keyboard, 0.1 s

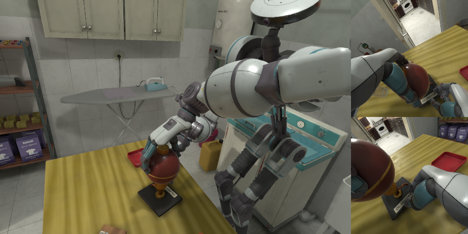R 10 604 610, 5 64 -76, -95 26 16, 12, tips 22 35 154, 23 80 155, 9 54 93. L -9 452 549, 0 100 1, 79 0 61, 114, tips 18 11 152, 31 -123 154, 6 -124 155. Camera 639, 4 45 89, 100 -9 0

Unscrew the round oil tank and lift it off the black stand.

R> z17 L> s1 q11 x15
